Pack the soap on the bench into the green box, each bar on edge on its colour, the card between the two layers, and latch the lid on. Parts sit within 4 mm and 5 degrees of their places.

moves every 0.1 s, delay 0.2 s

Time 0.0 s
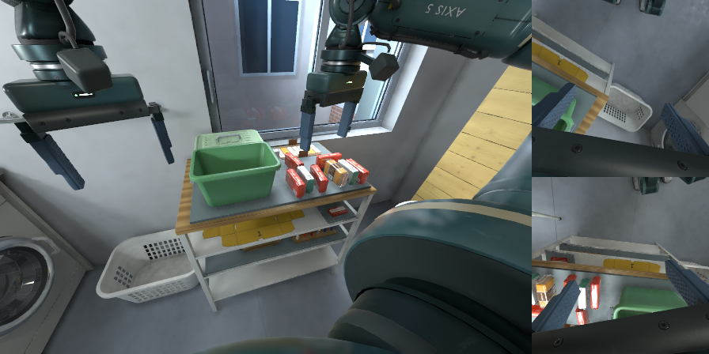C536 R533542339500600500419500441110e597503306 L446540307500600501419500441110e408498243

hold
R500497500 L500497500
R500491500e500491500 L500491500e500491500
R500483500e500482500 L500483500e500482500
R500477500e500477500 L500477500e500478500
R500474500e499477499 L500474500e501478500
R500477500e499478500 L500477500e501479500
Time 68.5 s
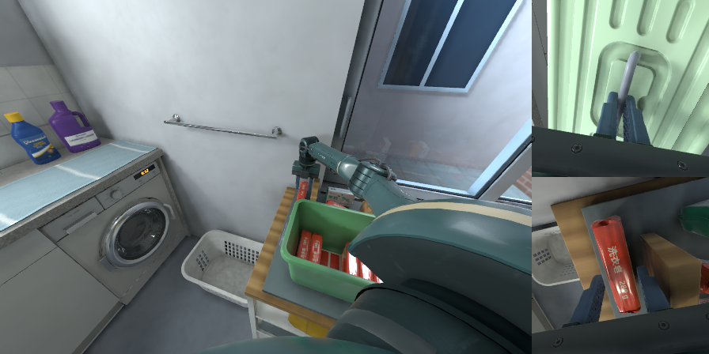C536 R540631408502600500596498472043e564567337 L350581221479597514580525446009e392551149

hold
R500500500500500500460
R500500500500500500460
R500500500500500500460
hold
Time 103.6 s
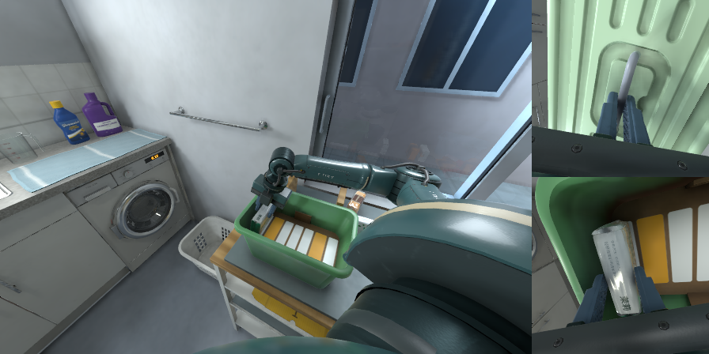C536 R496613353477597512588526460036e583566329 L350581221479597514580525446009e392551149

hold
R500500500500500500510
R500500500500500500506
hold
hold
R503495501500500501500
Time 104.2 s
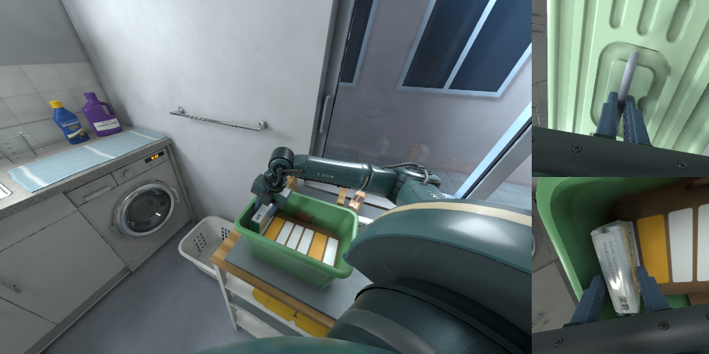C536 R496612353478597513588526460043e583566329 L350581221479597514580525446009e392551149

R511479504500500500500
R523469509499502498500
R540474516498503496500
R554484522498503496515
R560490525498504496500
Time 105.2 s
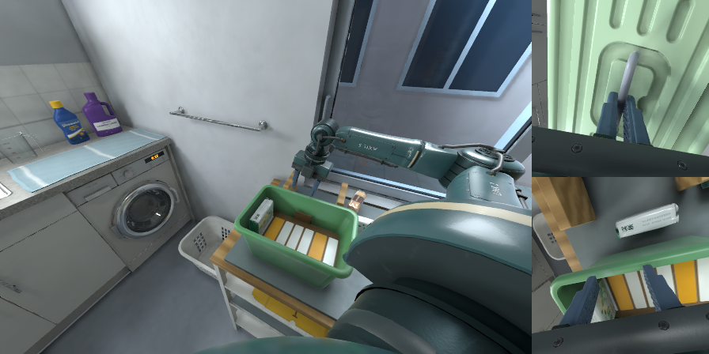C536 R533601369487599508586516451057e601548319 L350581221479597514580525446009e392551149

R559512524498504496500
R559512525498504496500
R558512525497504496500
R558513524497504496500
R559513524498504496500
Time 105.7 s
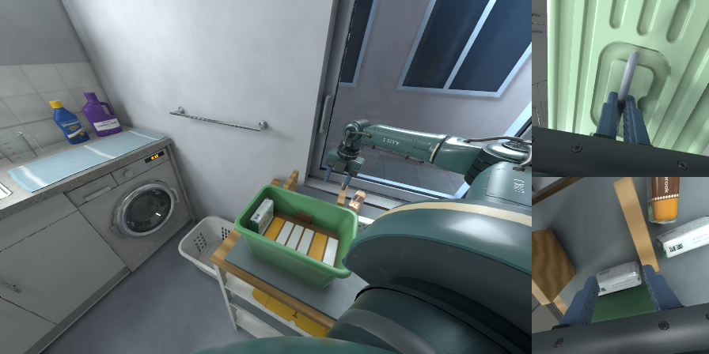C536 R566607384494600504582507444057e605544315 L350581221479597514580525446009e392551149

R553512522498504496500
R541511517498503497500
R525510511
R511505505
R502501502500500499500
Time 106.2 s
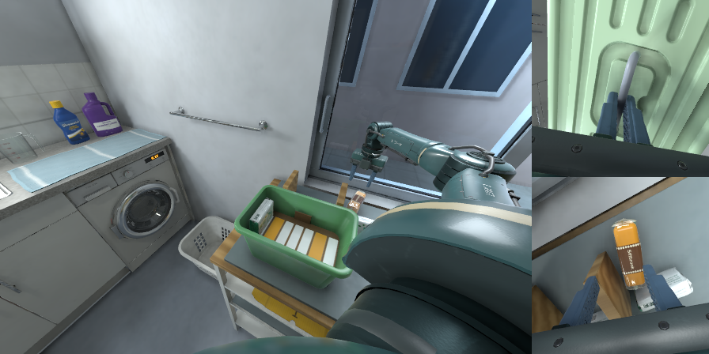C536 R595613396500600499579499438057e598552321 L350581221479597514580525446009e392551149

hold
hold
R499500500
R499500500500500500493
R492497497
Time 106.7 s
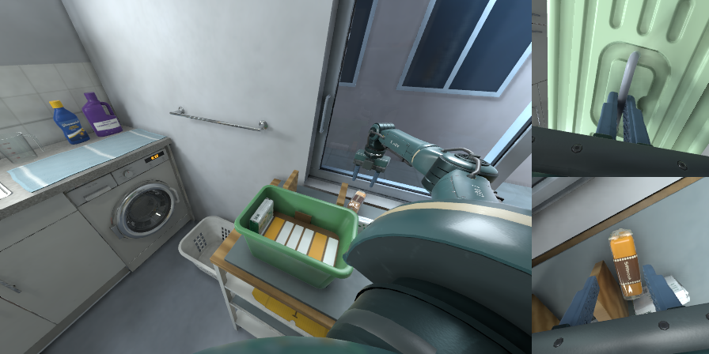C536 R598614398501600499578498438057e596554323 L350581221479597514580525446009e392551149

R481495493500499500500
R466492487500497500500
R452491481500496500500
R446490478500496500500
R445490477500496500500
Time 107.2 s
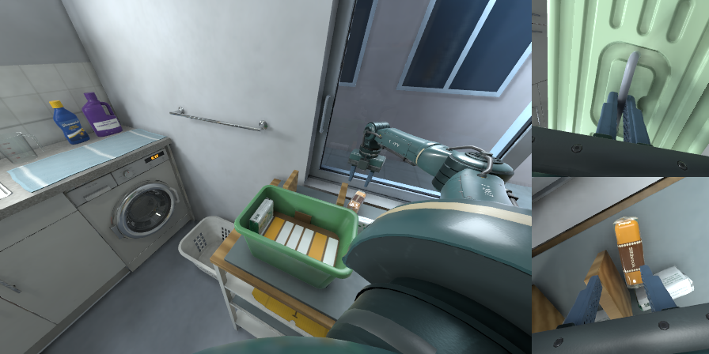C536 R589612394501600499580498440050e599551320 L350581221479597514580525446009e392551149

R444490477500496501500
R443490478499497501500
R444490478499497500500
R444490478500496500500e488508512
R443490478500496501500
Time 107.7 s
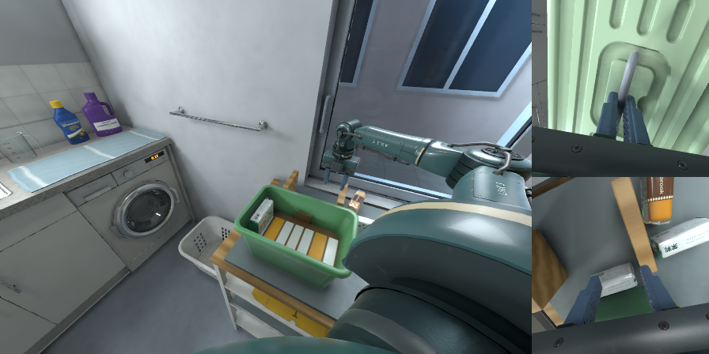C536 R559607381501600500584499445050e601549319 L350581221479597514580525446009e392551149

R444490478500496501500
R444491478500496500500
R445490479499496500500
R445490478499496501500
R446491478500496501500
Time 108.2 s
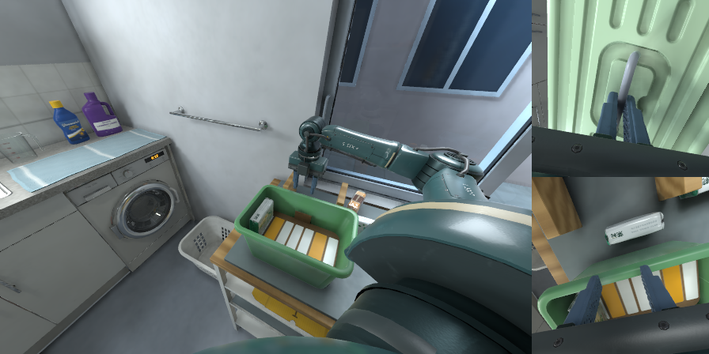C536 R528601368502600501588499452050e591556327 L350581221479597514580525446009e392551149

R456493482500497500500e468502516
R468494488500498500500e477494512
R483497494e488495506
R495500498
R500500500
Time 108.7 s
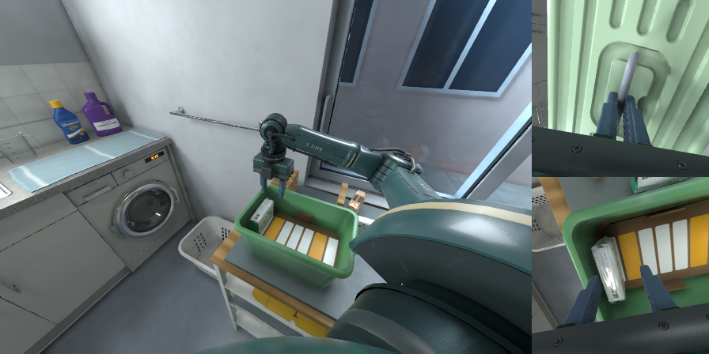C536 R503596357502600502590499457050e573560336 L350581221479597514580525446009e392551149

hold
R500500500
hold
R498504499500500500491
R493512497
R489519495
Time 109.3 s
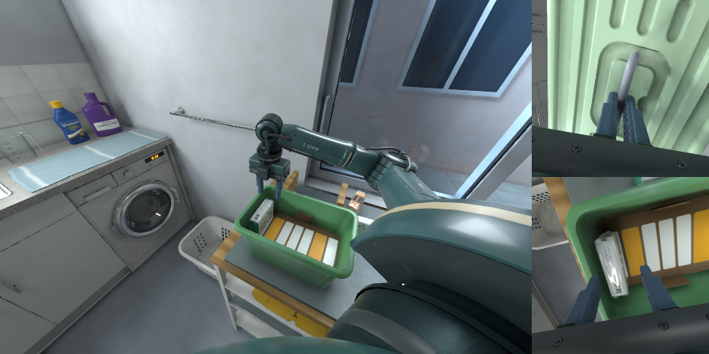C536 R501596357501600502591499458050e572560336 L350581221479597514580525446009e392551149

R489521495
R492519497
R495516498
R497512499
R499511499
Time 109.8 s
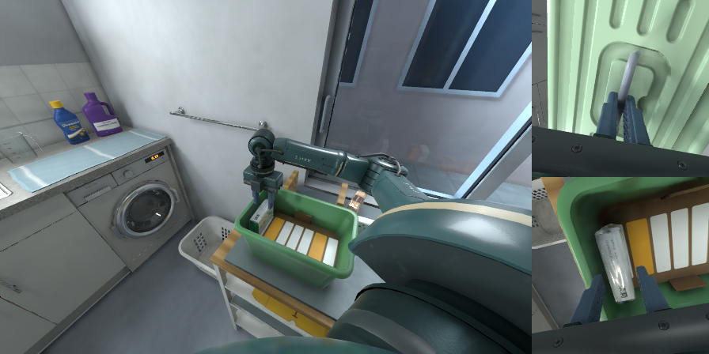C536 R496606355502600501591499458041e569564336 L350581221479597514580525446009e392551149

R500512499
R500512500
R500510501
hold
R500506501500500500460
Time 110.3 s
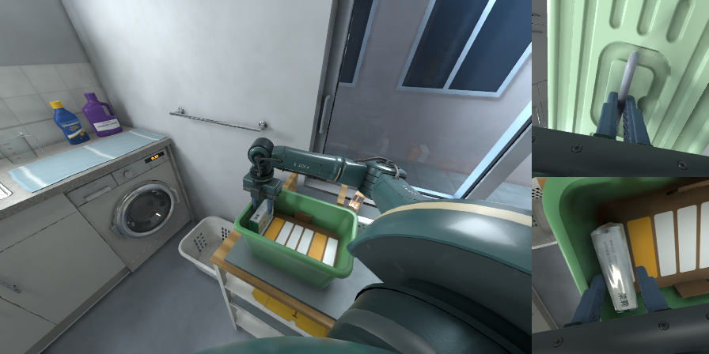C536 R496611354501600502591500458041e569566336 L350581221479597514580525446009e392551149

hold
hold
hold
hold
R501508500499499499500
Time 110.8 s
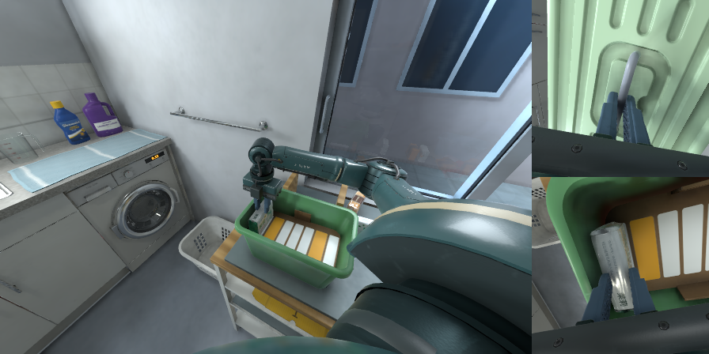C536 R496611355500600502591501458018e569566336 L350581221479597514580525446009e392551149

hold
R498509502
hold
R499508501
R500506500
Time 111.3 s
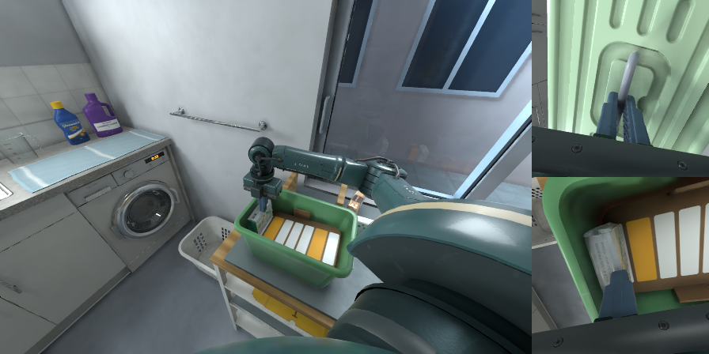C536 R496610355501600502591500458000e569566336 L350581221479597514580525446009e392551150

R502504499
R503503498
R504503498
R504502498
R503501498
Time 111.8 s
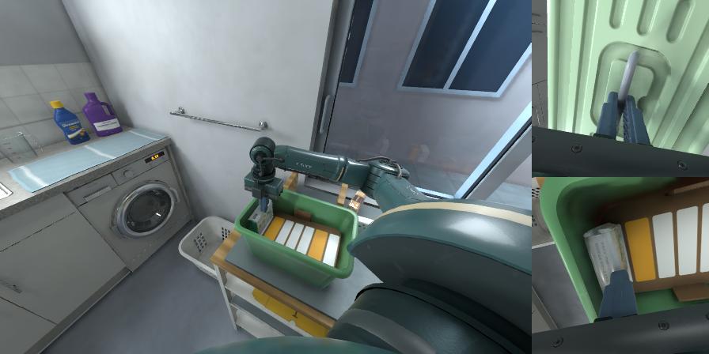C536 R497610354501600502591500458000e570565336 L350581221479597514580525446009e392551149

R502500499
R501498500
R500494500
R498492501500500500540
R496492502500500500540
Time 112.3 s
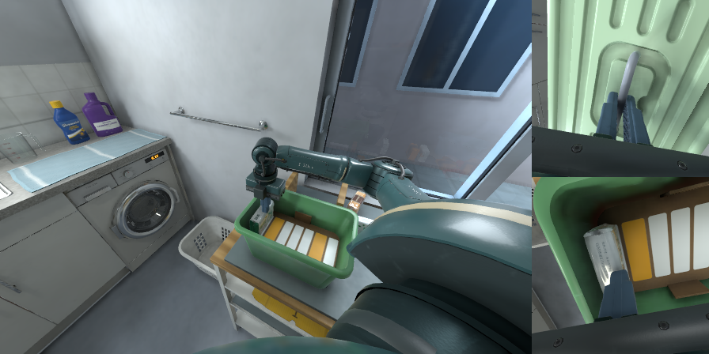C536 R498610353501600501591500458000e571565335 L350581221479597514580525446009e392551149

R495493503500500500540
R495495503500500500536
R496497502
hold
hold
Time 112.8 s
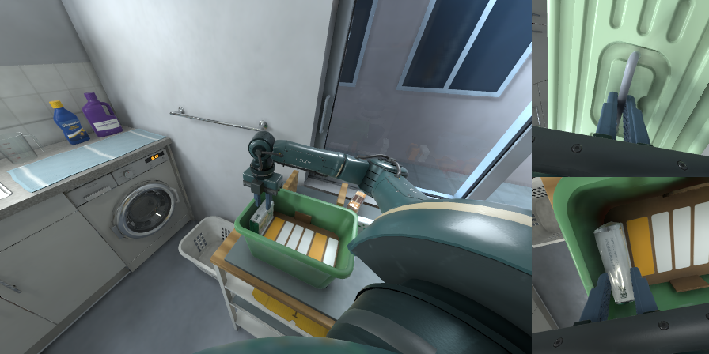C536 R496606354501600501591500458031e569564336 L350581221479597514580525446009e392551149

hold
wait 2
R500505500
R500510500
R500513500
R500512500
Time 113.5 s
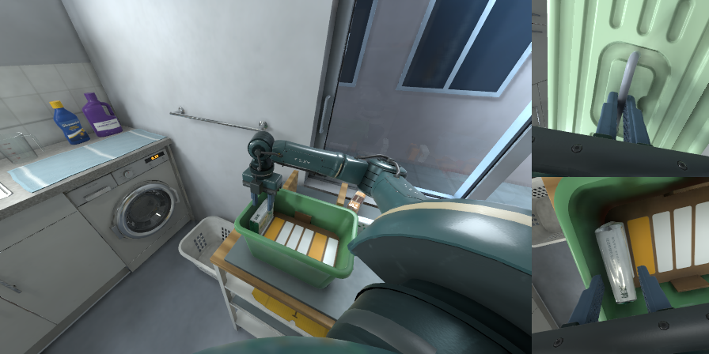C536 R496607354501600502591500458044e568564336 L350581221479597514580525446009e392551149

R499511500
R499511500
R499509500500500500460
R499506500499500500460
R501506500499500499461
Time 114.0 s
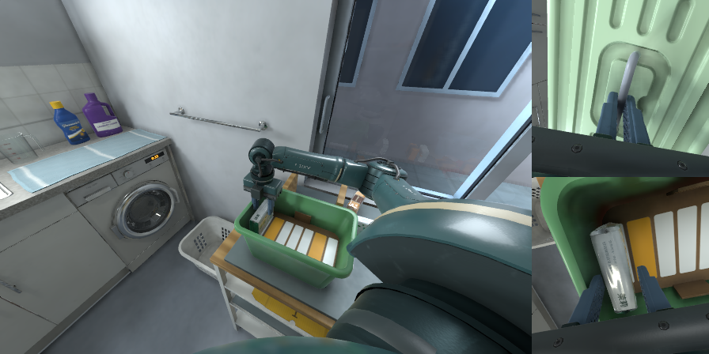C536 R496611354500600502591500458043e569566336 L350581221479597514580525446009e392551149

R502506499
hold
hold
hold
hold
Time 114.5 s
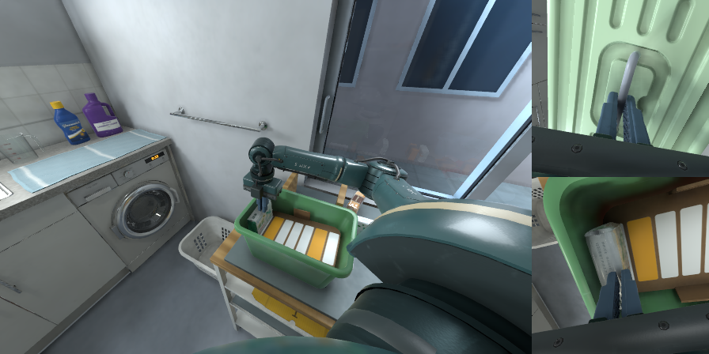C536 R496610354501600502591500458001e569566336 L350581221479597514580525446009e392551149

R500507500
R502505499
R503504499
R504503498
R504502498
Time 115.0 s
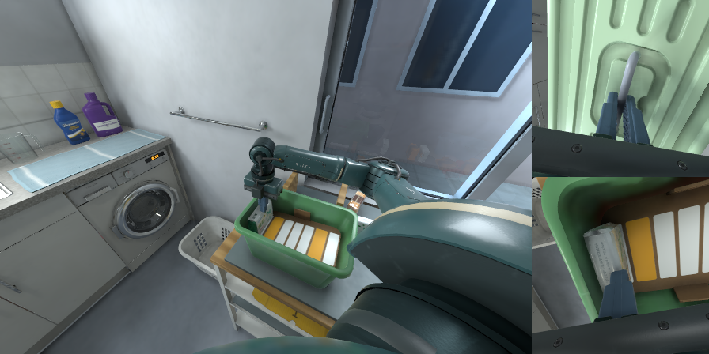C536 R497610354501600502591500458000e570565336 L350581221479597514580525446009e392551149

R504502498
R503500499
R501498500
R499495500500500501500
R498494500501500503540
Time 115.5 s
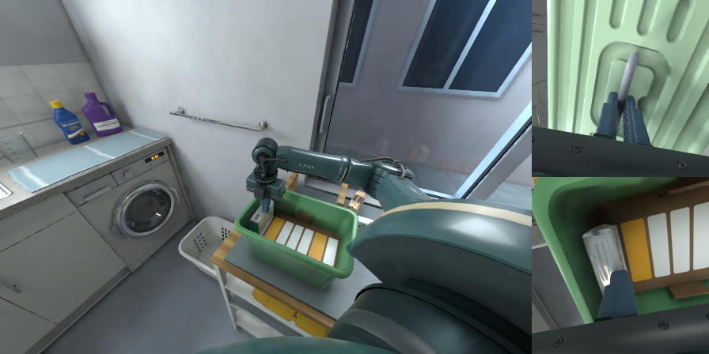C536 R499610353501600502591500458000e572565335 L350581221479597514580525446009e392551149

R497494502503500505540
R496495502503500506539
R496497502503500505500
R496499502502500504500
R498499502501500503500
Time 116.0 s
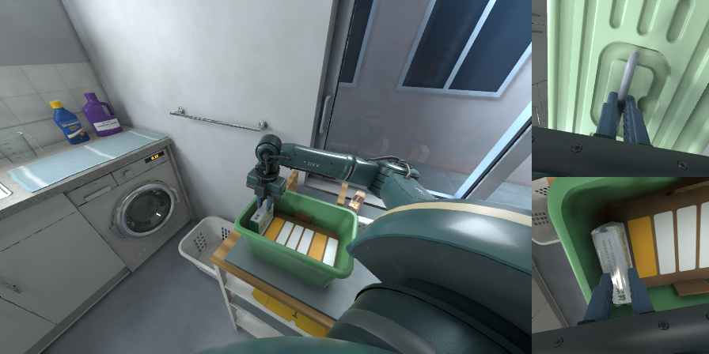C536 R497607354493600505591508458026e574564334 L350581221479597514580525446009e392551149

hold
R500500500
hold
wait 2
R500502500
R499504500
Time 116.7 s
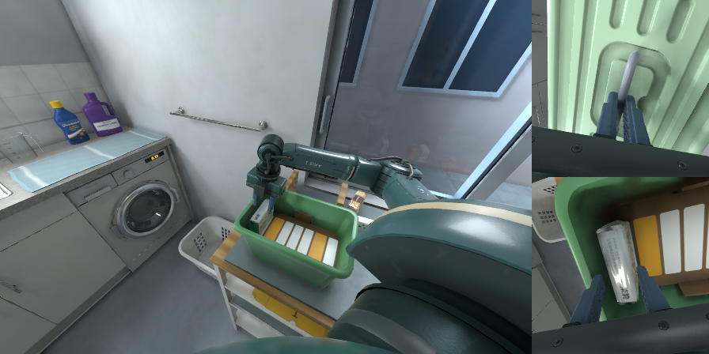C536 R496607354490599506590512459042e575564334 L350581221479597514580525446009e392551149

R499505500
R499505501
R500505501
R500506500
R500507500
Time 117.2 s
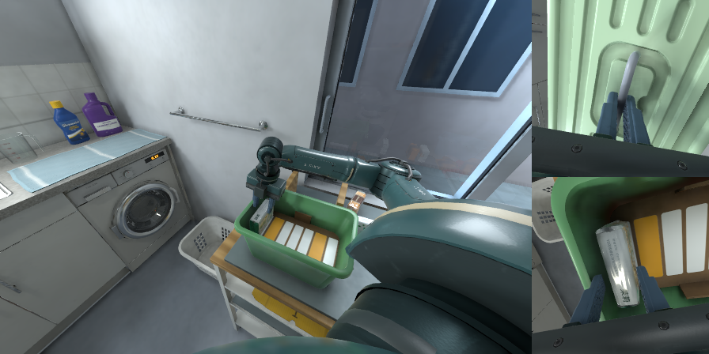C536 R496609354490599506590512459042e575565334 L350581221479597514580525446009e392551149

R500500500
hold
hold
hold
hold
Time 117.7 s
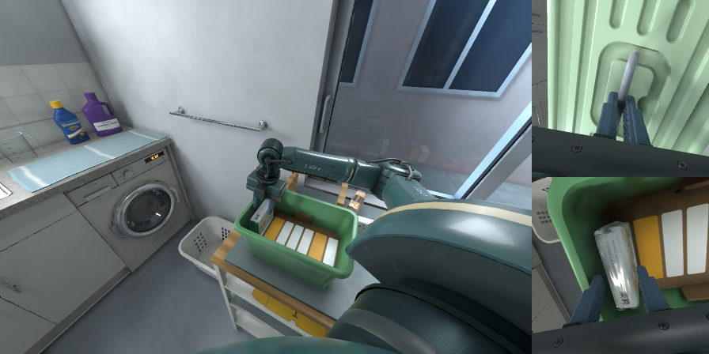C536 R496610354490599506590512459042e575565333 L350581221479597514580525446009e392551149

hold
R510487505500501500500
R524475510500502499500
R541479516500502499500
R554491521499503498515
R559496524498504498500
R559498524499504498500
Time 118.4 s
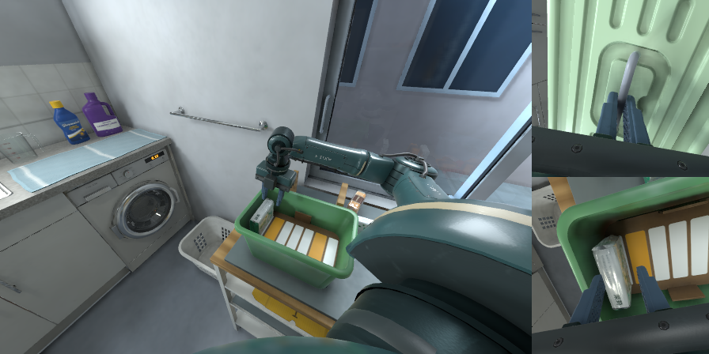C536 R506603359491599506589511457042e582560331 L350581221479597514580525446009e392551149

R559501523499504498500
R560503523499504498500
R559506523499504498500
R558508523499504498500
R558510524499504498500
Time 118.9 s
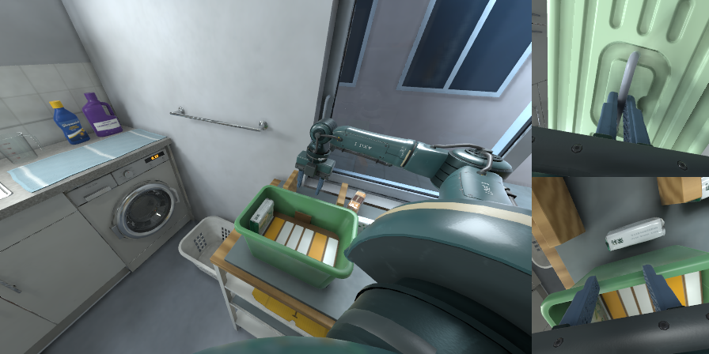C536 R539603372495600503586506449057e599550321 L350581221479597514580525446009e392551149

R558511523499504498500
R558512523500503498500
R559512523499503498500
R557512523499504498500
R555512522499504498500
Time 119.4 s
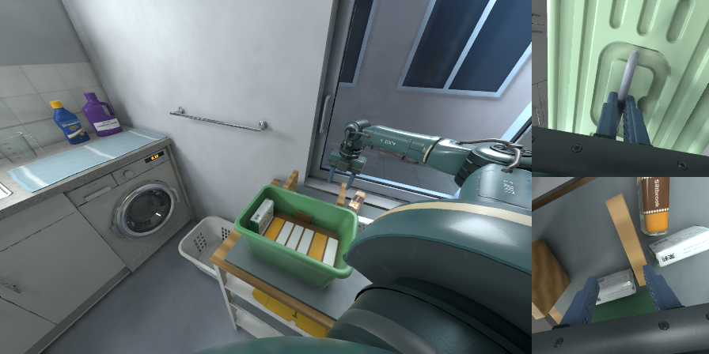C536 R571609386498600501582502443057e603546316 L350581221479597514580525446009e392551149

R542511517500503498500
R528509511500502498500
R514505506
hold
hold
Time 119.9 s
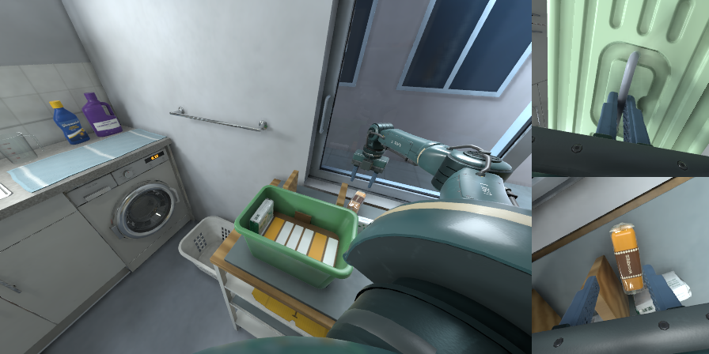C536 R596614396501600499579499438057e597552322 L350581221479597514580525446009e392551149

hold
hold
hold
R498510494
R495520488
R495522487
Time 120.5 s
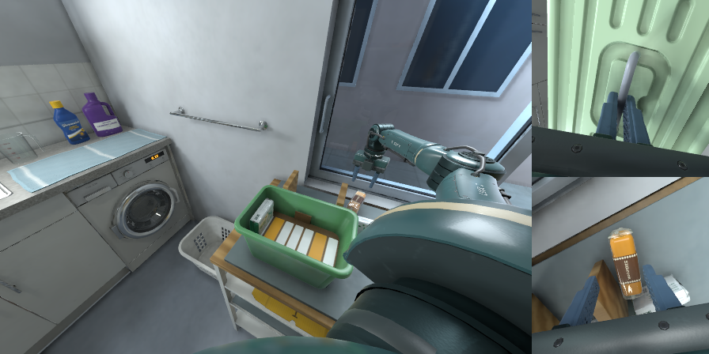C536 R597615397502600499579498438057e597552322 L350581221479597514580525446009e392551149

R497521490
R498520493
R499519496
R499517498
R500515500
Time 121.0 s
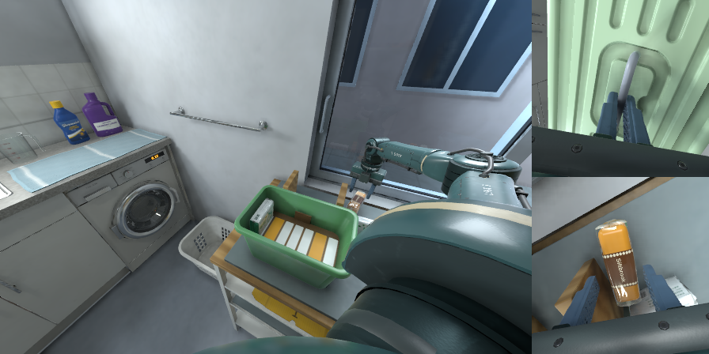C536 R595626391501600499579498438057e601552319 L350581221479597514580525446009e392551149

R500509500
R500503500
hold
R500500500500500500460
R500500500500500500460
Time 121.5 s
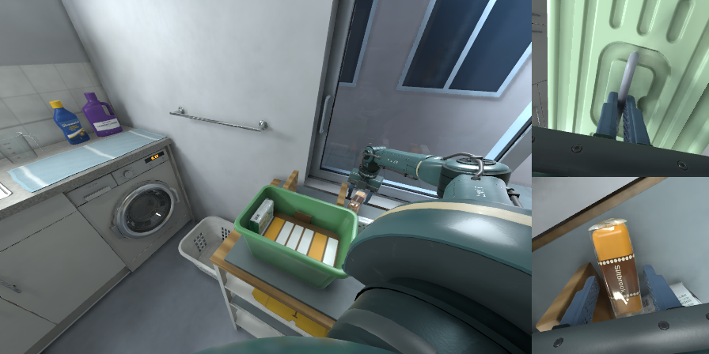C536 R595633391501600499579498438057e599554319 L350581221479597514580525446009e392551149

R500500500500500500460
R500500500500500500460
R500500500500500500490
R500500500500500500490
R500500500500500500490
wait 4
R500482500
R500463501
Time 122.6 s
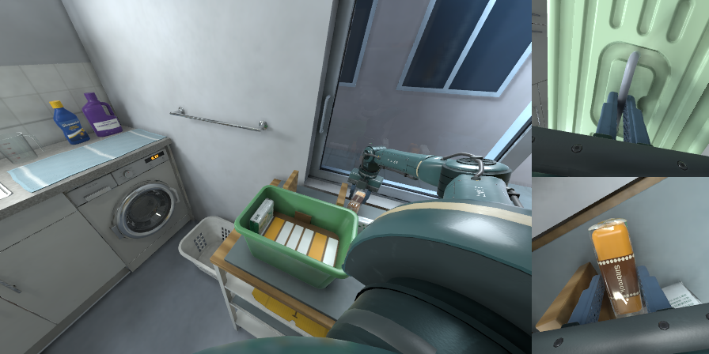C536 R595633391501600499579498438044e599554319 L350581221479597514580525446009e392551149

R500446501
R498438500
R497437499
R492440496
R477450490500498501500
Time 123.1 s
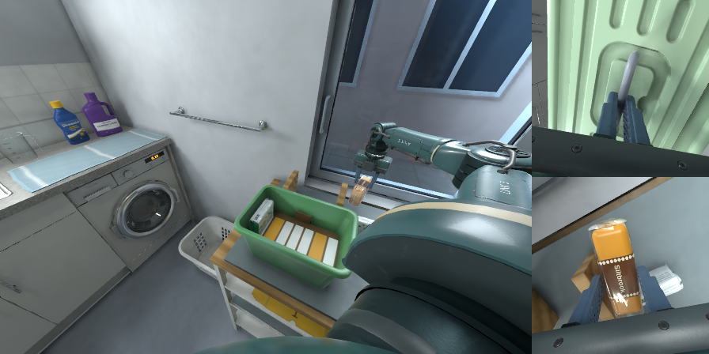C536 R595608391502600499579498438044e603547317 L350581221479597514580525446009e392551149

R462459484501497501500
R452469479501496500500
R449478477500496501500
R446485476500496501500
R446489475500496501500
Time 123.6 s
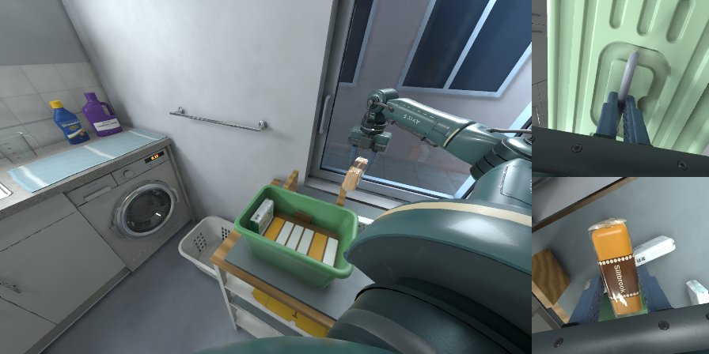C536 R577585382502600500581499442044e606541313 L350581221479597514580525446009e392551149

R444493474500496502500
R444497475500496502500
R443500475500496501500e486513518
R442501475500496501500e480514521
R443502475500496501500e475517523
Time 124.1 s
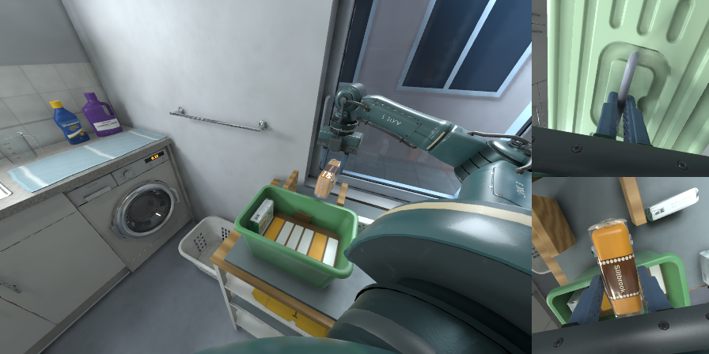C536 R548581368500600502585501448044e603544317 L350581221479597514580525446009e392551149

R444503474500495501500e469518525
R445503475500495501500e467516524
R447502476500496502500e467508522
R457501481500497502500e472501517
R471500487500498501500e482497511
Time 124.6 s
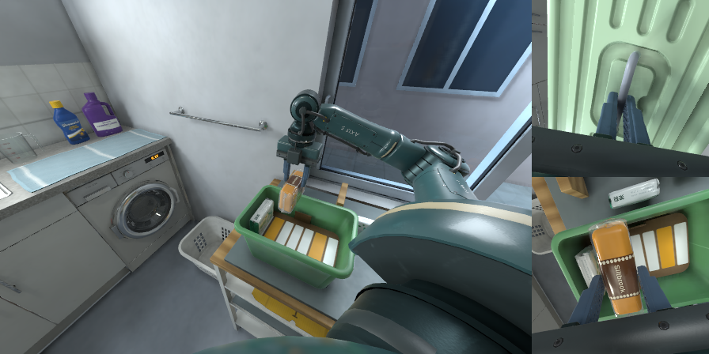C536 R517582354499600503589502455044e588553329 L350581221479597514580525446009e392551149

R486500493
hold
R500499500
hold
R500501500
R501515499
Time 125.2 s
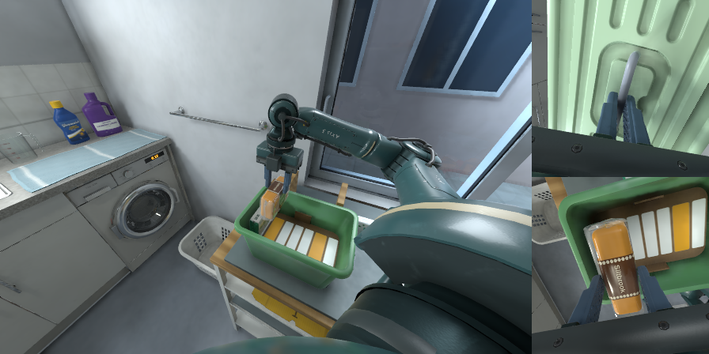C536 R507583349498600503590504457044e579553334 L350581221479597514580525446009e392551149

R501531499
R501539500
R501540500
R500536499
R500529499
